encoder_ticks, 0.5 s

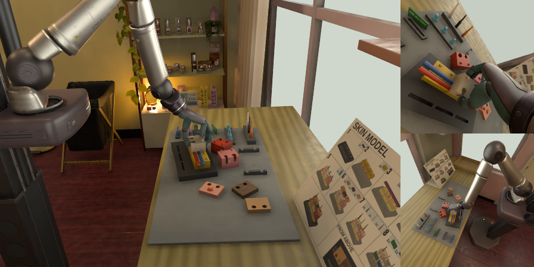R joints -19 55 15 111 58 -36 -52, 491 197 85, 2 -20 -98, 98 18 -2, 52, tips 15 12 124, 24 79 125, 7 79 125, -10 43 56, -22 41 51. Torso joints 857. Base. Camera 516 -834 615, -1 90 -43, 100 -1 -4
1829,2672,2223,3310,2707,1639,1458,52,15,12,124,24,79,125,7,79,125,-10,43,56,-22,41,51,857,0,0,2048

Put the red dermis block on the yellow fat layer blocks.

1840,2603,2218,3321,2734,1706,1390,64,15,8,124,23,86,125,7,86,125,-10,41,63,-22,40,56,857,0,0,2048
